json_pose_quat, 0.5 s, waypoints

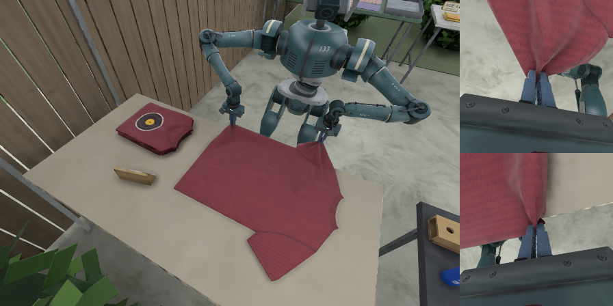R 372 -254 853, -1 1 -100, -1 -100 -1, 5. L 265 209 851, -1 0 -100, -1 -100 0, 6. Base. Camera 1177 138 1661, -57 -29 -77, -47 88 2
{"right": {"position": [0.372, -0.254, 0.853], "rotation": [0.003, -1.000, 0.006, 0.004], "gripper": 0.005}, "left": {"position": [0.265, 0.209, 0.851], "rotation": [0.001, -1.000, 0.006, 0.007], "gripper": 0.006}, "base": [0.000, 0.000, 0.000]}

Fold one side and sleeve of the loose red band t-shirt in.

{"right": {"position": [0.373, -0.253, 0.852], "rotation": [0.006, -1.000, 0.007, 0.003], "gripper": 0.007}, "left": {"position": [0.266, 0.209, 0.851], "rotation": [0.001, -1.000, 0.002, 0.005], "gripper": 0.007}, "base": [-0.027, 0.000, -0.001]}
